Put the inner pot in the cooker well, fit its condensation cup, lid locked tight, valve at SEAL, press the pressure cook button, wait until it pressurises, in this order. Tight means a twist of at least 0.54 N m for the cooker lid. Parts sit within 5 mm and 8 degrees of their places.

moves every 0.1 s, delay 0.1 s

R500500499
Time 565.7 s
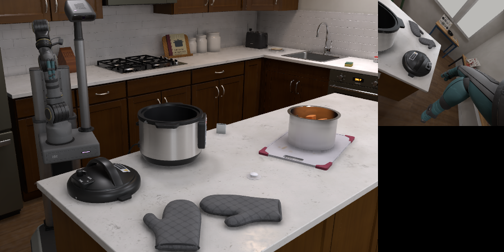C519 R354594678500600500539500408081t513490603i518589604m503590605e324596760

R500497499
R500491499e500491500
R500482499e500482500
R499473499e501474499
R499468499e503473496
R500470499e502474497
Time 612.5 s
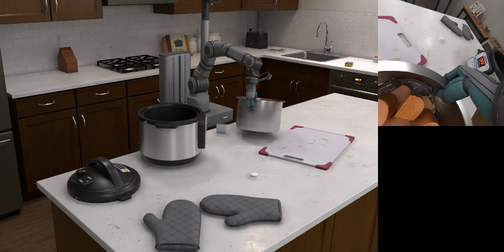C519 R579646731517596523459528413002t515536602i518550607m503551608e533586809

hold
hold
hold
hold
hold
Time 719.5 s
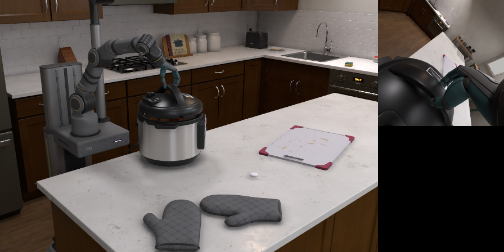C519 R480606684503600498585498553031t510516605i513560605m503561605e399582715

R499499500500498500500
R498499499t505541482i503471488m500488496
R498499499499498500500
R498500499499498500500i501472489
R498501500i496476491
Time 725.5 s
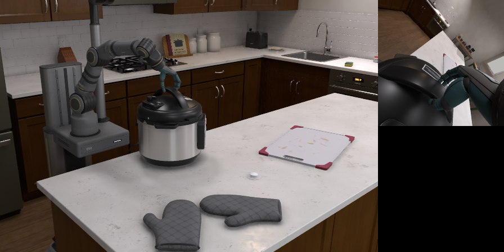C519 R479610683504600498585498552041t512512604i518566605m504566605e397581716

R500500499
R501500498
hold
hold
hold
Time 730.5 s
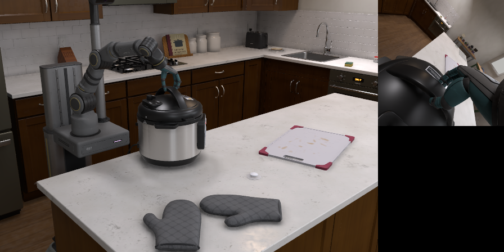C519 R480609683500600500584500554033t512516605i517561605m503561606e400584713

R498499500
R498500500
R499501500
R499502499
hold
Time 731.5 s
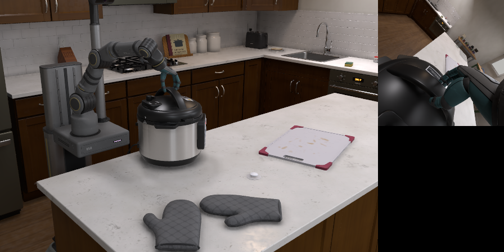C519 R479611683500600500584500554032t513516605i517561605m503561606e400583714

R499500498501506500500t503539483i500475491m501485494
R499500498500509500500t504541481i500473490m501483494
R499500499500512500500
R499500499500515500500
R498500499500518500500
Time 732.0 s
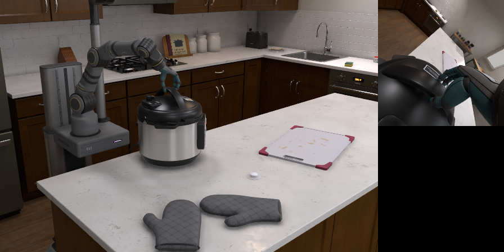C519 R480611683500600500590500544031t511517604i523560605m505562606e398582715

R498500499500520500500
R498500499500522500500t509541481i493476491m498481493
R499500498500522500500
R499500497500522500500t514541482
R499500495500523500500t518541482
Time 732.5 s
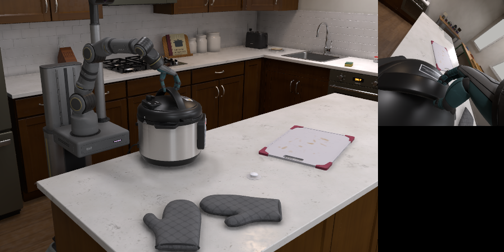C519 R479611684501600501599499517031t503517603i519558605m504563606e392578721

R499500495500523500500
R499500495500520500500t519542481
R498500494500517500500
R498500493499514501500t524542480m499479492
R498500493499511501500
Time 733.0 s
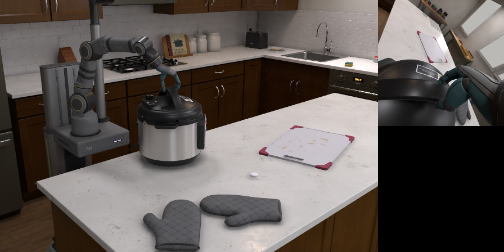C519 R480611685501600501600499491030t499518603i518557605m505564606e388576724

R498500493499508501500t528542480m498478492
hold
R497500493500505501500
hold
hold
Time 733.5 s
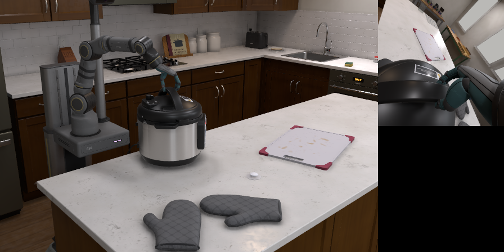C519 R480611685501600501599499487030t499518603i519557605m506564606e387576725

R497500493499499501500t521535488i498483494m498481494
R497500493499493501500t509512499i499494499m499494499
R497500493499488501500t500499500i500501500m500501500
R498500493499487501500t500499500i500501500
R498500494499488500500t499498500i500501500m500502500
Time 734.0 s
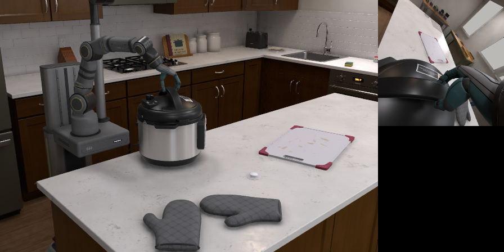C519 R479611684501600500600499498033t500517603i519560606m507566606e388576724

R499500496500490500500t499497500i499500500m500501500
R499500497500494500500t502494500i499503500m499504500
R499500498t507490500i499510499m499510499
Rt510487501i498517499m497515499
Rt510491501i498514499m497510499
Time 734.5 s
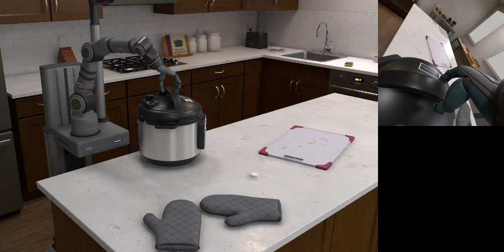C519 R479611683500600500600500509048t503510603i519567605m506573606e390577722

Rt507495501i499506500m498503500
R499500501i500499500m499497500
R497502507t502500500m500495500
R494505516
R492506522
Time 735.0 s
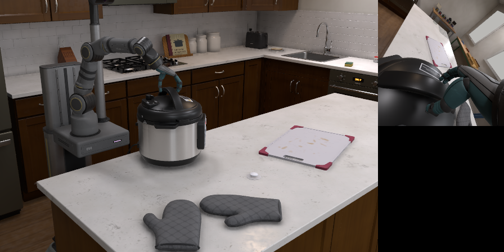C519 R479611684500600500600500509061t512503604i518576605m504577605e389577723

R490507524t501500500
R491507524
R491507522
R494505516
R496502508500500501500
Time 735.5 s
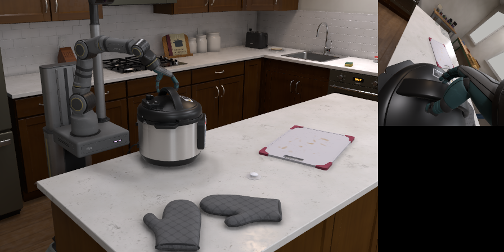C519 R475614695501600500600499509060t512503604i518576605m504576605e382574727

hold
hold
hold
R503500500
R506500502
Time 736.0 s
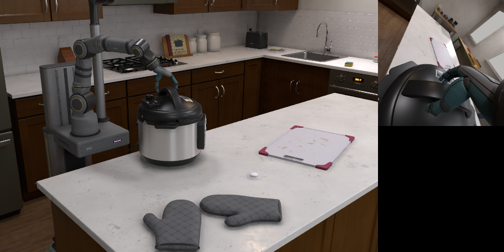C519 R474615696500600500600500509060t513503604i518576605m504576605e380574728

R508500503
R508499503500502500500
R508499502
R507499503500503500500
R506500503t501504501
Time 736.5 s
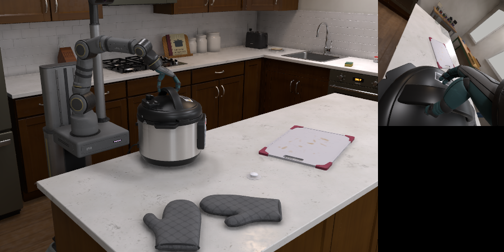C519 R477615697499600500600501507064t512499604i518576605m504576605e382574727

hold
Rt503508501
Rt504510501
Rt505512501
Rt505513501
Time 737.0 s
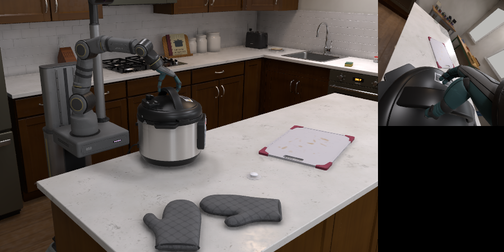C519 R478615697500600500600501506066t510497604i518576605m504576605e382574727

R504499501500501499500t506514501
R505500502500502499500t506514501
Rt507515501
Rt507517501
Rt507518500
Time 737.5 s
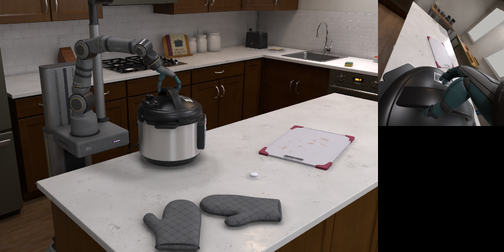C519 R478615697500600499600500504066t510497604i518576605m504576605e382574727

Rt508519500
Rt508520500
R505500503501500500500t505510501i500496500m500497500
R502500501501497500500t503504501i500494500m500495500
R497500500500493500500t502502501
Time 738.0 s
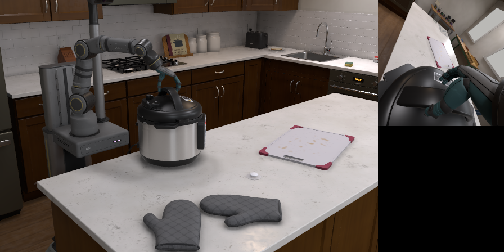C519 R478615697500600500600500505064t510498604i518574605m504574605e382574727

R492500499500490500500t503508501i500498500m500499500
R489500498500488500500t503522501i500491500m500497500
R488499499501486500500t503536497i500482498m500492499
R489499500500483500500t503542490i499476495m500488497
R491499502500481500500t503533492i499484496m500491498
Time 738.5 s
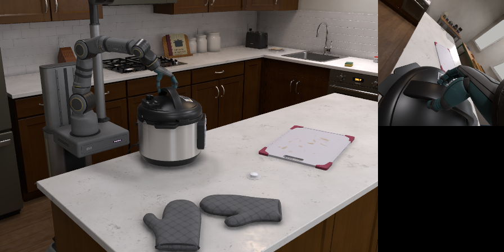C519 R474615697500600500598500521038t513513605i518559605m504567605e381574727

R493499503500481500500t500493499i500511501m500505501
R494498503500487500500t499490500i501511501m500507502
R495498503500493500500t499488499i502511500m500507501
Rt500493500i501505500m500503500
R499500499t500499500i500499500m499500500
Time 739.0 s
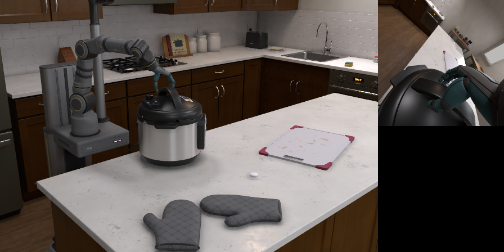C519 R472614698500600499592500540051t512508604i518572605m504571606e382574726

Rt500502500i500497500m500499500
hold
hold
R498500498
R496500497
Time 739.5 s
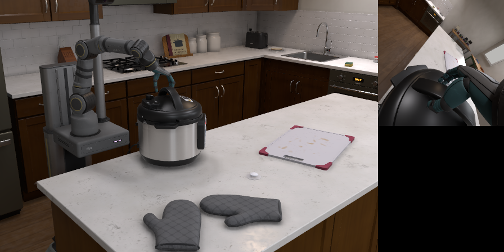C519 R472614698500600499592500540049t513509604i518570605m504570605e382574726

R495500497500498500500
R495499496500495500500
R495499496500493500500m500499500
R495499496501493500500i500499500
R496500497501494500500
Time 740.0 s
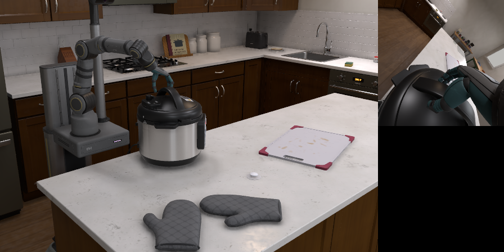C519 R470614697500600499589500545049t513509604i518571605m504571606e382575726

R496500497500495501500i500498500m500498499
Ri500497500
Ri500496500m500496499
Ri500495500
hold
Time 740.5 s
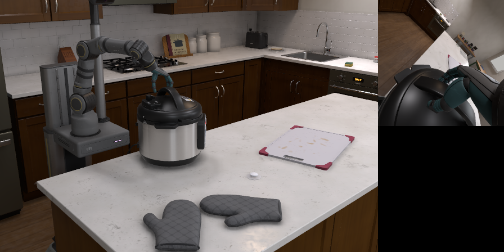C519 R469614697500600499587500550051t513509604i518572605m503572605e384575725

Ri500494500m500494499
Ri500493500
R497500497500497500500m500494500
R495500496500495500500i500492500m500493500
R494500496500493500500
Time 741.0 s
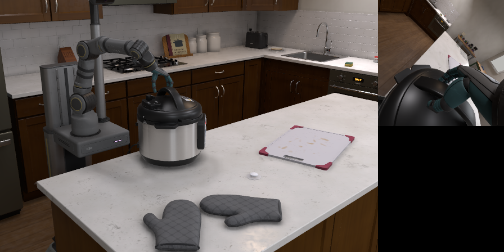C519 R469614697500600499586500551050t513509604i518572605m503572605e384575725

R493500495500493500500i500491500
R493500495500494500500m500492499
R492500495500495500500i500489500m501491499
Ri501487499
R493500496500498501500i501486499m501489498
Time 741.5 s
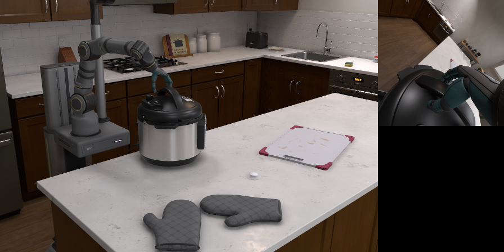C519 R469614696501600500581500559052t513509604i517575605m503573606e385575724

Ri501484499
Ri501483499m501488498
Ri501482499m501487498
R494500497i501481498m501487497
R497500499500504501500i500480498m502486497
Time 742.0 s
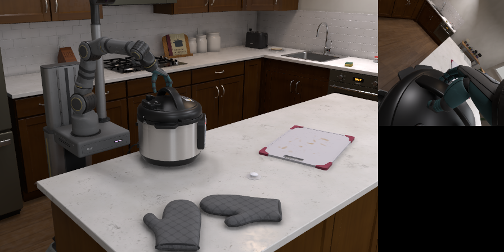C519 R469614696500600500580500560052t513509604i518575605m503573606e386576723

R501500502500509500500i500480498m502486497
R504499503500512500500i500480498m501487497
R507498502500513500500
R508495494m500491498
R510492484500505500500i499489498m500494499
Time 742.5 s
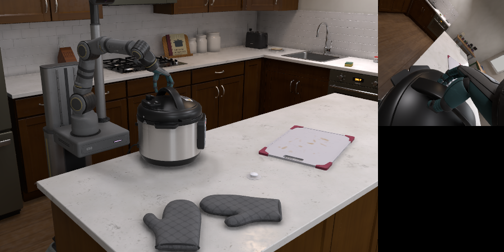C519 R471614698500600500587500548041t513509604i519563605m504563604e385575725

R511491477i499494499m500498500e522507492
R511491474i499496499m499500500
R510494475i499498500m499502501
R509495476i499500500m499504501
R509497477i499502500m500505501
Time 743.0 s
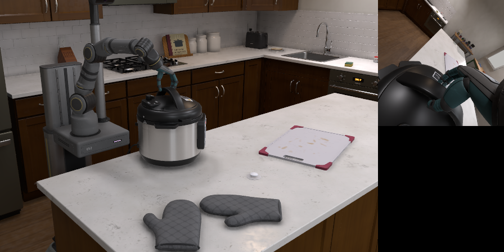C519 R476611689500600500589500546040t513509604i518561605m504563604e392578721

R508498480i499502500m500505501
R505499486i499503500m500505500
Ri500503500m500503500
Ri500504500m500502500
R500499499i501504500
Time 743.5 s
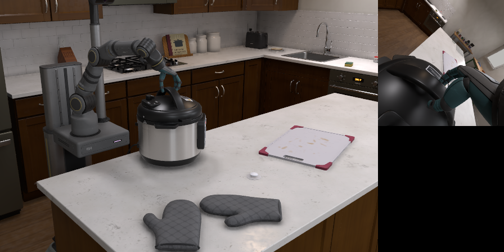C519 R479611683500600500589500546045t513509604i517566605m503569605e399581717

hold
hold
Rt500504500i500497500m500497500
Rt500506500i500495500m500495500
hold
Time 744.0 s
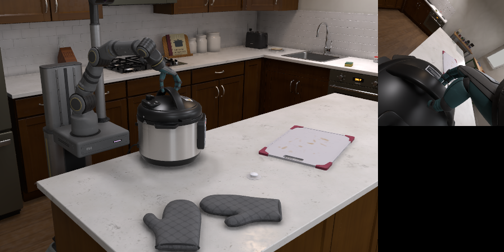C519 R479611683500600500589500546045t513510604i518567605m503568605e399581717

Rt500505500i500496500m500495500
Rt500504500i500496500m500495500
Rm500495500
Ri500499500m500499500
Rt501511498i500494499m500498499
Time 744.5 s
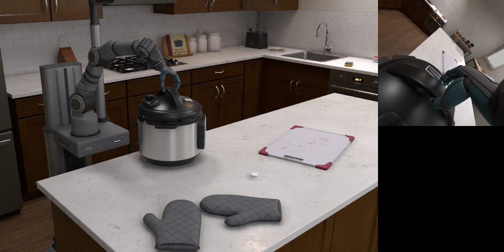C519 R479611683500600500589500546035t513515604i518563605m503563605e399581717

Rt502519496i500489498m500495498
Rt502521495i500487498m500493498
Rt502521495i499486497m500492498
Ri499486497m500491498
Rm500492498
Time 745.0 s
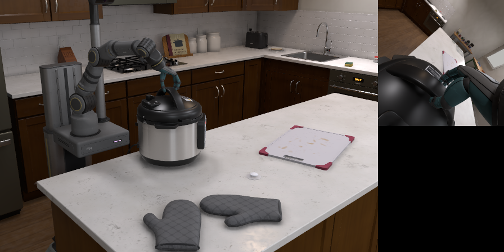C519 R479611683500600500589500546033t513517604i518562605m503563605e399581717

Rt502522494
hold
hold
R499498499500501500500
R499495499500502500500
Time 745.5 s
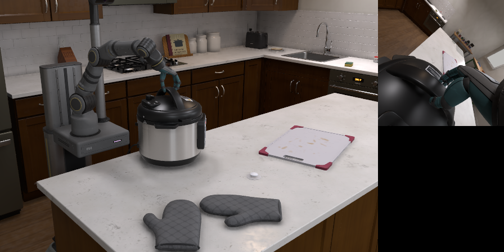C519 R479611683500600500589500546032t513517604i518562605m503562605e399581717

R499491499
R499486499
R499480499
R498475500500498500500
R498471500500496500500
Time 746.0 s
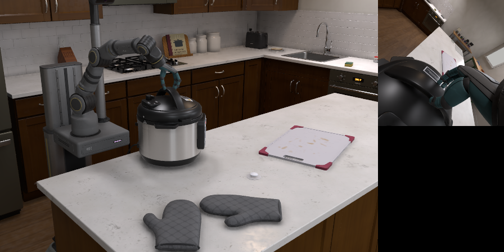C519 R479607683500600500589500545027t513520604i518559605m503561605e399582717

R499481499500494500500t501512496i500492498m500493499
R500487498500494500500t500506499i500494499m500494500
R500492499t498489505i501504503m500500502
Rt498490505i500503503m500499502
R500498500500499500500t499493504i500502502m500498501
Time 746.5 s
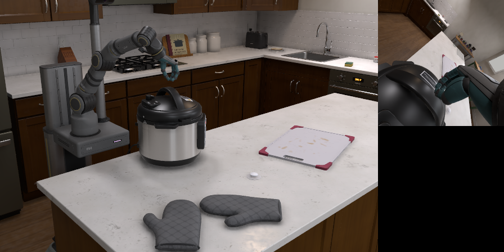C519 R479599683500600500586500551003t514534601i518549604m503552604e403585712

Rt500499502i500498501m500496501
Rt500502501i500496500m500496500
Rt500504500i500495500m500496500
Rt500504500i500495500m500495500
R499499500500501500500t500496500i500504500m500504500
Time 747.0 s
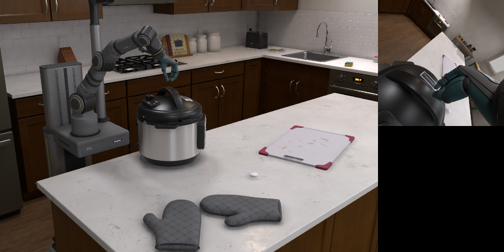C519 R479599683500600499586500552002t513532604i517547605m503547605e404586712

R498499503500504500500t500489500i500511500m500511500
R496499506500507500500t500483500i500517500m500517500
R495499508500510500500t500481500i500519500m500518500
R494500508500510500500t500480500i500519500m500518500
R494501508500510500500t500484500i500515500m500514500
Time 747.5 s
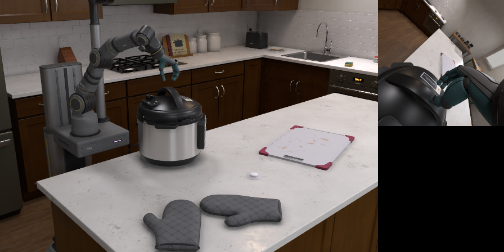C519 R478599685500600500590500544035t513516605i518564606m503564605e400583715

R494502508500510500500t500490500
R494502509500511500500
R494502509500511500500
R494502509500510499500
R494503508500510499500
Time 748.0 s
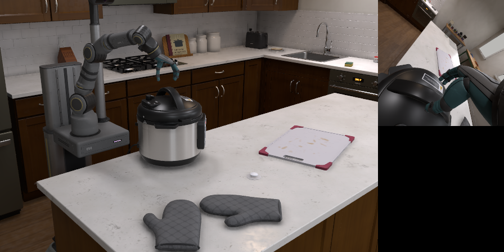C519 R476600690500600500596500530060t513503605i518575606m503575605e392578722

R494502508500510500500
R495502509501510500500
R495502509501510500500
R495502508500509500500
R496501505500506500500
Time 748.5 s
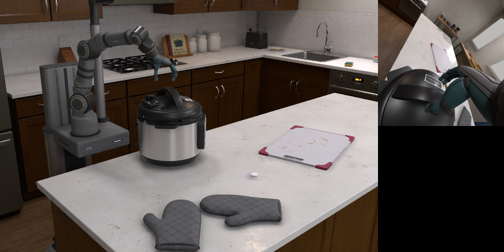C519 R474601694500600500599500515060t513503605i518576606m503575605e385575726

hold
R499500499500501500500
hold
hold
R500510499
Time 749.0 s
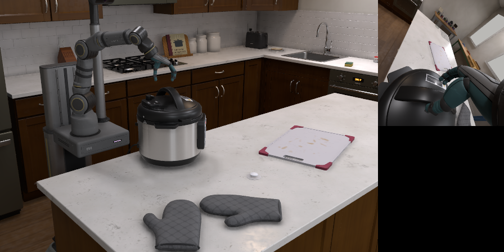C519 R473601695500600500599500511060t513503605i518575606m503575605e382574727

R500521499
R500528499
R500527499
R499523499
R499518499
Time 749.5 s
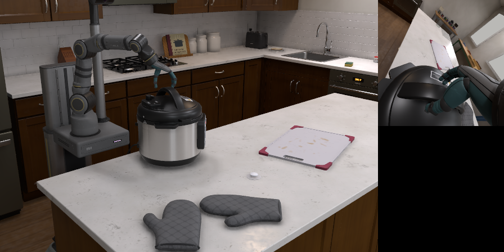C519 R473610695500600500599500511060t513503605i518576606m503575605e380574727

R499511499
hold
R500502499
hold
R500500499
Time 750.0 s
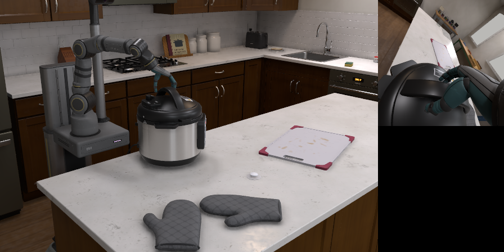C519 R473614695500600500599500511060t513503605i518576606m503575605e379574728

hold
R504499501
R509500504500501500500
R516500508500504500500
R519499510500508500500
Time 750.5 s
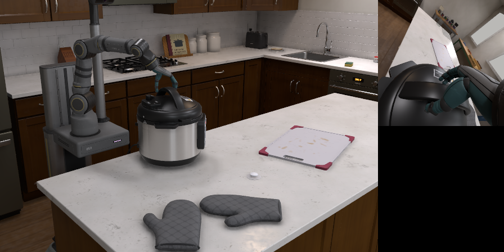C519 R475614695500600500599500510060t513503605i518576606m503575605e380574728

R515499508
Rt501504500
Rt504508501
Rt505511501
Rt506512501
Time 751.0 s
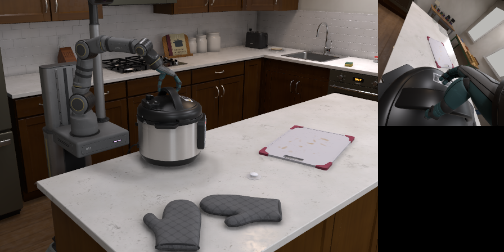C519 R478614697500600500600500504067t509495604i518576606m503575605e383574728

R503499502t505506501i500499500m500497500
R499500500500499500500t504503501i500496500
R494500497500497500500m500497500
R490499494500495500500t504514502i500496500m500498500
R488498490501492500500t504529500i500488499m500494499
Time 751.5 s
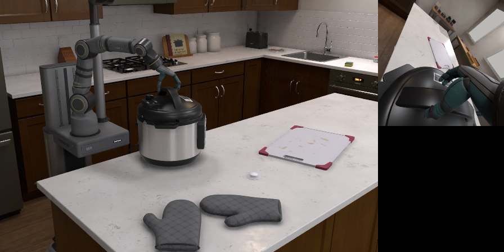C519 R477614697500600500600500506063t511496604i518572606m503572605e382574728

R494497484500488500500t503542495i499478497m500489498
R501496479500483500500t503539491i499478496m500488497
R508496476500482500500t499494499i500510501m500504501
R511496473500483500500t498490499i500513500m500508501
R511497472500485500500t496489499i500515500m500510502
